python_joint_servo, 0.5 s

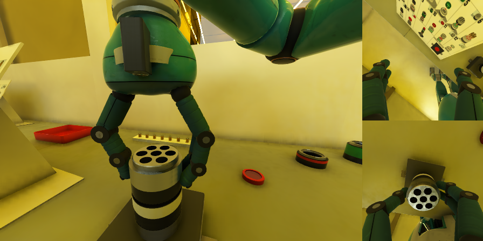R joints 96 47 -62 130 94 -97 -143, 322 -63 105, 0 0 -100, -42 -91 0, 53, tips 0 -35 146, 12 35 147, -12 36 147. L joints 115 105 -60 124 -65 100 -41, 361 329 308, 24 0 -97, 0 -100 0, 126, tips 0 75 145, 12 -74 147, -12 -74 147. Torso joints 448. Base. Camera 191 -38 192, 89 -39 -22, -40 -91 0
right.servo_j([1.668, 0.828, -1.089, 2.266, 1.632, -1.689, -2.491])
right.gripper.move(0.053)
right.move_thumb(0.000, -0.035, 0.146)
right.move_index(0.012, 0.035, 0.147)
right.move_middle(-0.012, 0.036, 0.147)
left.servo_j([2.001, 1.837, -1.042, 2.157, -1.133, 1.749, -0.708])
left.gripper.move(0.126)
left.move_thumb(0.000, 0.075, 0.145)
left.move_index(0.012, -0.074, 0.147)
left.move_middle(-0.012, -0.074, 0.147)
torso.move(0.448)
base.move(0.000, 0.000, 0.000)

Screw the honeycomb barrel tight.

right.servo_j([1.680, 0.827, -1.104, 2.265, 1.635, -1.679, -1.469])
right.gripper.move(0.037)
right.move_thumb(0.000, -0.016, 0.141)
right.move_index(0.012, 0.020, 0.144)
right.move_middle(-0.012, 0.019, 0.144)
left.servo_j([2.000, 1.839, -1.042, 2.157, -1.133, 1.748, -0.710])
